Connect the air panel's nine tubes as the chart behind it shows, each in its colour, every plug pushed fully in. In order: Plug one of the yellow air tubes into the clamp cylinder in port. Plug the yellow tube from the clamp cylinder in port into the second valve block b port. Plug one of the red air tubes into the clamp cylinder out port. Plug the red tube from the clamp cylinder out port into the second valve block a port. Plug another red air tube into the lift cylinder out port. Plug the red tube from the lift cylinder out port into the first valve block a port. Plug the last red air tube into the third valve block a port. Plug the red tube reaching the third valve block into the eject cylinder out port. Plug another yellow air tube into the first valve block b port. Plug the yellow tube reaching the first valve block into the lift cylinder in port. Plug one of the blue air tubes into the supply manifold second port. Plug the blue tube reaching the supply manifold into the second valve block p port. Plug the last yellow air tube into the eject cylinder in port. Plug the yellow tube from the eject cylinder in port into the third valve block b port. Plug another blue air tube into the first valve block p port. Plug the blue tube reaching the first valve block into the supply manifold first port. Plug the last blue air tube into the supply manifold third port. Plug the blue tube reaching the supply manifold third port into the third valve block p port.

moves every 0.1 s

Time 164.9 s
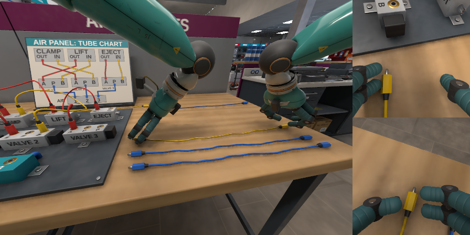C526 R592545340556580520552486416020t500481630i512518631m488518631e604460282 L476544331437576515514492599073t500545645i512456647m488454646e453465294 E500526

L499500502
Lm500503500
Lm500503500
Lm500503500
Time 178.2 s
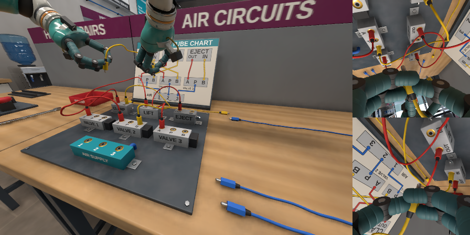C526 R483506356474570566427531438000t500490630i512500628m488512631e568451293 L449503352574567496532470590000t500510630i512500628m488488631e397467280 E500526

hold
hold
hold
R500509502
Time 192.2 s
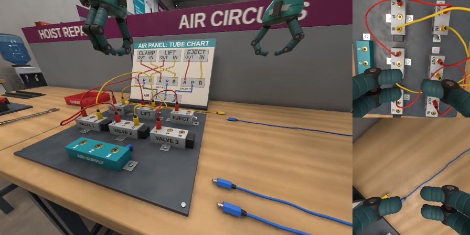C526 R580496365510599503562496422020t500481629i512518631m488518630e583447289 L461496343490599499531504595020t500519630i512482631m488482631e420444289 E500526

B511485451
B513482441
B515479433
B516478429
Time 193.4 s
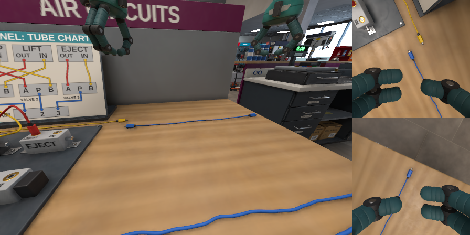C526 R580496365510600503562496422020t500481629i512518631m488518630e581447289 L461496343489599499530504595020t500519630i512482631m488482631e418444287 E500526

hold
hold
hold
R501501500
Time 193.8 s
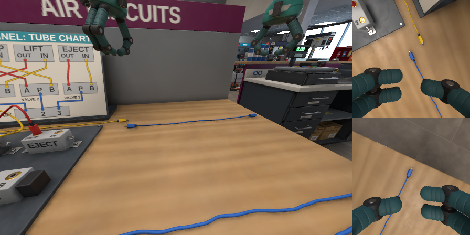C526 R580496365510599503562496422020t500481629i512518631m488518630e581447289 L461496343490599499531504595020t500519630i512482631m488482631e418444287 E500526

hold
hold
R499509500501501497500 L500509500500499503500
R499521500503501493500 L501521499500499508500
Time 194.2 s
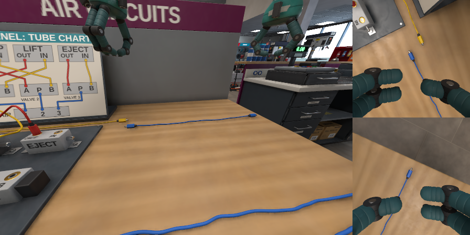C526 R580497365512599503562495422020t500481629i512518631m488518630e582447289 L461497343488599499530504595020t500519630i512482631m488482631e419444288 E500526

R499535499505502488500 L503535498500498513500
R498544499507503485500 L503544498501497517500
R497550499508503483500 L503550498501496519500
R497551499508503482500 L502551499501496519500
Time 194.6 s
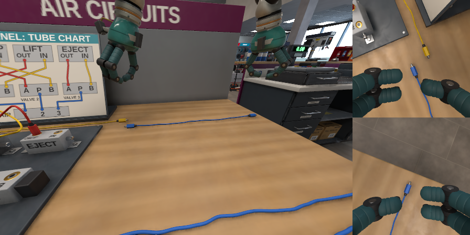C526 R580513364529595510558491419020t500481629i512518631m488518630e588452288 L462513343468595499525509596020t500519630i512482631m488482631e428451292 E500526

R496551499508503483500 L502551498501497518500
R497550499507503484500 L502549498501497517500
R498544499505502488500 L502543499501498513500
R499536499503502493500 L501536499501499508500
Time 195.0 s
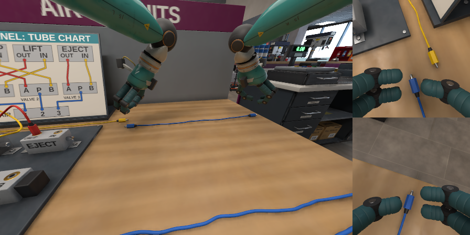C526 R579537364554582519551486415020t500481629i512518631m488518630e582462291 L462536342443582498517514598020t500519630i512482631m488482631e443465294 E500526

R499526499502501497500 L501526499
R499517500 L500517500500500501500
R500507500 L500507500
R500503499500500500500
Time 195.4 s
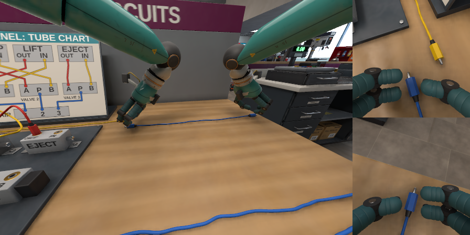C526 R579545364556581519550486415020t500481629i512518631m488518630e579467292 L462544342440580498516514598020t500519630i512482631m488482631e446470294 E500526

R500500500 L500500500
hold
L500501500
R500503500 L501503501
R500507500 L502507501
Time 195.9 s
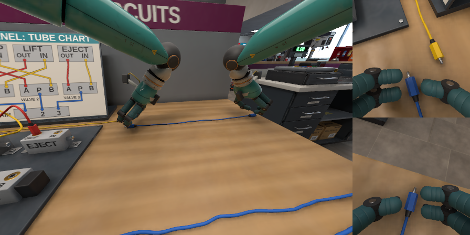C526 R579545364556581519550486415020t500481629i512518631m488518630e579468292 L462545342441580498516514598020t500519630i512482631m488482631e447471294 E500526

R500509500 L502509500
R500508500 L501509500
R501507500 L500508500
R500508500 L500508500
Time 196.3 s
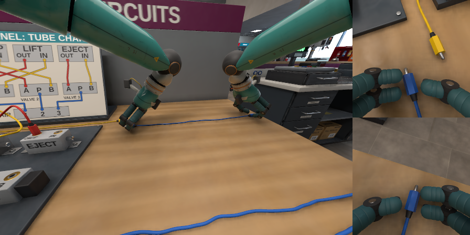C526 R579549364556581519550486415020t500481629i512518631m488518630e578470292 L463548342441580498516514598020t500519630i512482631m488482631e448473294 E500526

R500505500 L500505500
hold
Rm500500501
hold
Rt500504500i500496500m500497501 Lt500496500i500504500m500503501
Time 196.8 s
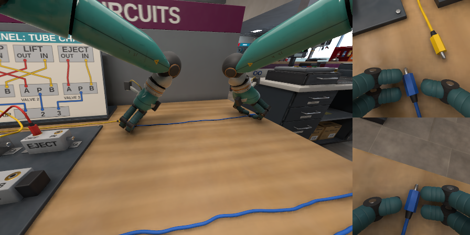C526 R579550364556581519550486415020t500481629i512518631m488518630e578471292 L462549342440580498516514598020t500519630i512482631m488482630e448474294 E500526

Rt500505500i500495500m500496501 L501501501t500495500i500505500m500504501
Ri500495500m500496501 L501500501i500505500
R499501501t500503500i500495500m500495500 Lt500496500i500505500m500504501
Rt500503500i500495500m500495500 L501502501t500497500i500505500m500505501
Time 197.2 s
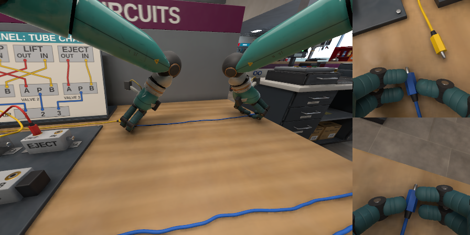C526 R579550364556581519550486415010t500486629i512512631m488515630e578471293 L463549342441580498516514598010t500514630i512488631m488484630e448474294 E500526

R499502501t500503500i500495500m500495500 Lt500497500i500505500
Rt500503500i500495500m500496501 Lt500502499i500500499m500505500
Rt500504500i500495500m500496501 Lt500502499m500505500
Rt500502498i500498499m500498499 Lm500505500
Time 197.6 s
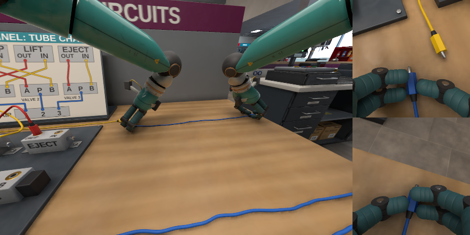C526 R579550364556581519550486415003t500489630i512506631m488513631e578471293 L463549342441580498516514598009t500515629i512489630m488488630e449474294 E500526

R500502501t500508494i500495496m500493496 L500501502m500505500
R500501501t500513489i500491493m500488493
R499498501t500514489i500491493m500486492 L500499501m500504500
R499494501t500515490i500493498m500483492 L500497500m500499501
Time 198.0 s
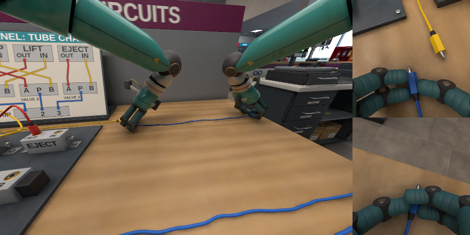C526 R579550363556581519550486415000t500491628i512500626m488513630e578471292 L463549342441580498516514598008t500515629i512489630m488491630e448473294 E500526

R499488501499500502500t500513492i500495498m500484493 L500493500t500493497i500505498m500504498
R498483500497500506500t500509494i500497499m500487494 L500490500500500499500t500488493i500509495m500508495
R497481499495499513500t500505496i500501500m500489495 L501488500500500496500t500492496i500506497m500506496
R494479498492499520500m500490495 L503487500500500492500t500493496i500502500m500508496
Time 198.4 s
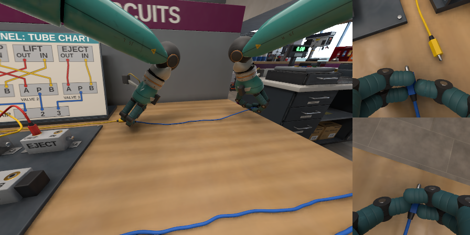C526 R577542363544589515553488416000t500491629i512500627m488513631e582466292 L463544342444583498517513598002t500512629i512496627m488490631e446470294 E500526

R491478498491499524500 L504486501500500487500t500494497i500499501m500508496
R488478499491499525500t500506496 L505486501499501483500t500493496i500501500m500510495
R481479499494502522500t500507495i500499499m500489494 L505484502499501482500t500491495i500503499m500511494
R472479499498507519500t500509494i500497498m500488493 L506484502500501482500t500493496i500502500m500510495
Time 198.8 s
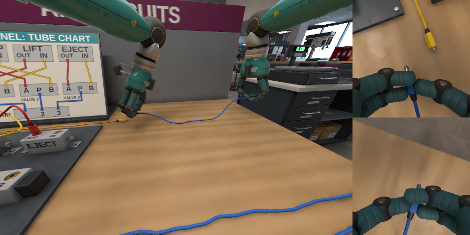C526 R569532363511599505553498415000t500491629i512501627m488513631e587463290 L466538343466594498521509597001t500512629i512497627m488490631e434465294 E500526

R463480499502511516500t500510494m500487493 L505485501500501481500
R457481499504514513500t500506496i500499500m500490494 L502484501499501481500i500499501
R454482499505515511500t500505497i500500501m500490495 L495482503500501483500
R452482499505516511500 L488480504501501484500t500492495i500501500m500512494
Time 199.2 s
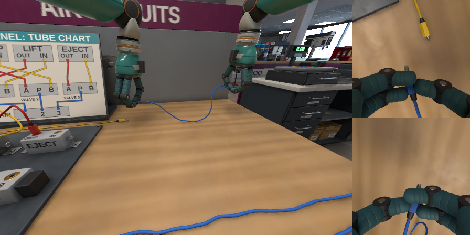C526 R550524362493599511533512407000t500491629i512500627m488513631e587459289 L466530344492600499524503597001t500512629i512497627m488490631e421462291 E500526

R452482500505516512500t500506496i500500499m500490494 L480479504501502484500t500490494i500502499m500513493
R453482499505515512500t500508494i500498498m500488493e496489500 L476478504501502484500t500489493i500503498m500514492
R453481499506515512500t500510494i500497498m500487493 L474477505502502484500t500489494i500502500m500514493
R453481499506515511500m500487492 L474477505502502485500t500492496i500499501m500512494
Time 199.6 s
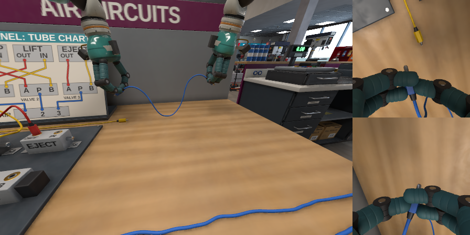C526 R529515362480596522508524403000t500491629i512500627m488513631e586455289 L456520346516599501527494596000t500511630i512499626m488489632e405460285 E500526

R453482499505515511500t500507496i500498500m500488494 L474477504502502485500
R453482500505516512500i500499500m500489494 L473477505501502485500t500493495
R453481499505516512500t500506496 L473477505501502485500
R453481499505515512500t500508495i500498499m500488493 L475478505502502485500
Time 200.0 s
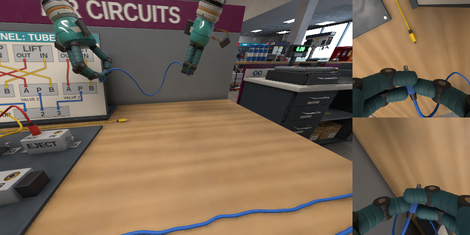C526 R510508362472590533484529406000t500491629i512500628m488512631e581451290 L447511347535593502528488595000t500511630i512498627m488490632e395460278 E500526

R452481499506516512500t500510494i500497498m500486492 L474478505502502485500
R452482499506516512500t500511493i500496497 L474478505502502485500
R453481499506515512500m500485491 L474478505502502484500
R453482499505515511500 L474478505502502485500
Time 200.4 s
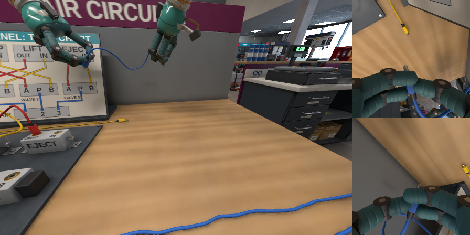C526 R486498361465580549454531417000t500491629i512500628m488513631e571447291 L435500350559581503526477594000t500511630i512498627m488490632e390461274 E500526

R454482499505515511500t500508496i500498499m500487493 L475479504501502485500
R455482499505515511500t500507497i500499500m500488494 L477480504501502486500
R465486499504512509500 L483485504501502489500
R477491499503508506500t500507496i500499499 L488489503501501493500
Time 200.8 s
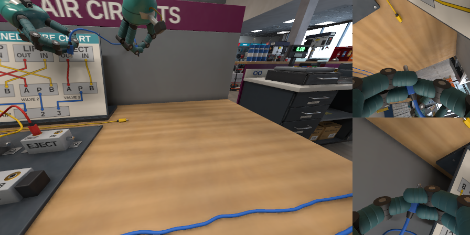C526 R469491361466572560435528429000t500491630i512500628m488512631e557444291 L426492352573568503524471593000t500511630i512498627m488490632e392462276 E500526

R490495500502504503500t500508495i500498499m500487493 L495495501501501497500
Rt500509494i500497498m500486492 L499498500500500499500
R500500500
Rt500507496i500499499m500488493 L500501500500500500500
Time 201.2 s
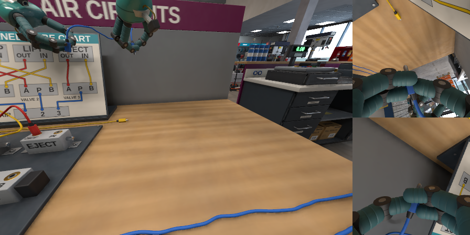C526 R467490361466571562433528431000t500491630i512500628m488512631e554444291 L425491352574567503523470593000t500511630i512498627m488490632e393462277 E500526

hold
hold
hold
Rt500508495i500497498m500487492 B499500501
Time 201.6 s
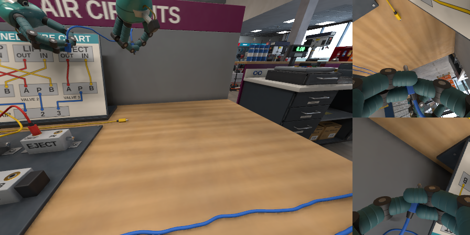C526 R467490361466571562433528431000t500491630i512500628m488512631e554444291 L425491352574567503524470592000t500511630i512498627m488490632e393462277 E500526

Rt500510493i500496497m500485491 B493503507
Rt500509494m500486491 B482507519
R498499497t500507496i500499499m500488493 B469510533
B458513544
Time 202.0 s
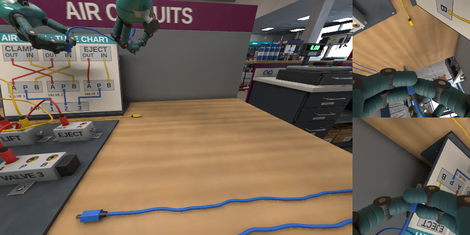C526 R468491361466571561433527431000t500491630i512500628m488512631e554444290 L425491352574567502524470593000t500511630i512498627m488490632e393462276 E500526

Lm500513492 B449516553
B444518559
B442518562
B443518560
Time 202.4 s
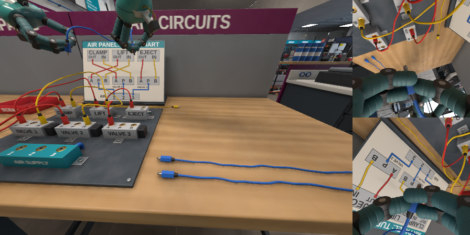C526 R467491361466571562433528431000t500491630i512500628m488512631e558444293 L425491352574567503523470592000t500511630i512498627m488490632e396462282 E500526

B447517556
B454515549
B463511539
B475508526
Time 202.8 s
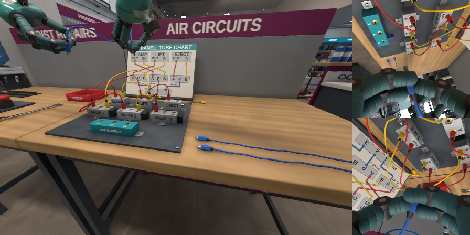C526 R467490361466571562433528431000t500491630i512500628m488512631e556444293 L425491352575567503523469592000t500511630i512498627m488490632e394463280 E500526

B489504513
hold
hold
hold
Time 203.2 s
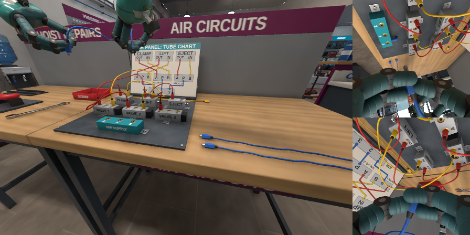C526 R468491361466571562433527431000t500491630i512500628m488512631e554444290 L425491352574567503523470593000t500511630i512498627m488490632e392462276 E500526

hold
hold
hold
Lt500492495i500499502
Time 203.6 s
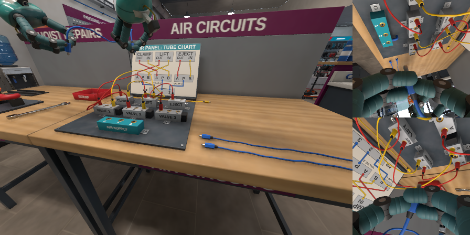C526 R467491361466571562433528431000t500491630i512500628m488512631e554444291 L425491352574567503523470592000t500511630i512498627m488490632e393462277 E500526

hold
Lm500514491
Lt500490493i500501500
Lt500489492i500502499m500516489
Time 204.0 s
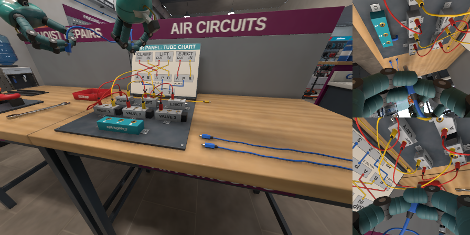C526 R467491361466571562433528431000t500491630i512500628m488512631e554444291 L425491352574567503523470592000t500511630i512498627m488490632e393462277 E500526

Lt500488491
R499507501t500506497m500487492 L502506501m500517489
R498515501 L504514502
R496527501t500506496 L507524504
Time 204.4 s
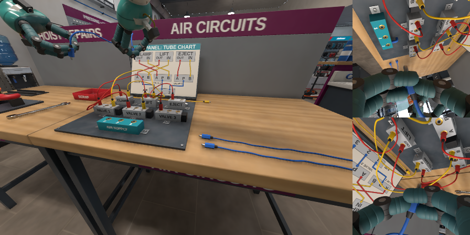C526 R467494361466571562433527431000t500491630i512500628m488512631e554446291 L426494352574567503524470592000t500511630i512500627m488490632e393464277 E500526

R494536503501500499500t500508495i500497498m500486491 L509530505
R492544503t500510494i500496497m500485490 L508527504
R492545503 L505517502
R493545503501500499500t500506496i500499499m500487492 L503508501
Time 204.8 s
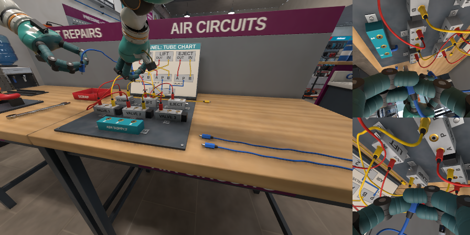C526 R464514363466571562433529431000t500491630i512500628m488512631e549456293 L429505354574567503524470592000t500511630i512500627m488490632e394469277 E500526

R494544503 Li500500501
R495539502e488522499
R496533501t500507496e491517498
R498524500t500509495i500497498m500486491
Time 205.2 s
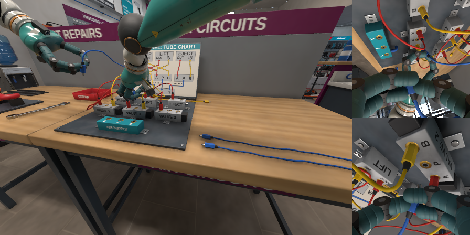C526 R461530363467571562433529431000t500491630i512500628m488512631e544466292 L430505354574567503524470592000t500511630i512500627m488490632e394469278 E500526

R500516500t500510494i500496497m500485490
R501507500
Rt500507497i500499499m500487492
R499500500t500506497
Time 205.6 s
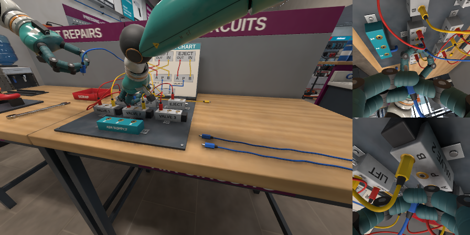C526 R462533363467571562433529431000t500491630i512499628m488512631e543469292 L430505354574567503524470592000t500511630i512500627m488490632e394469278 E500526

hold
Rt500507496
Rt500509495i500497498m500486491
Rt500511493i500496497m500484489
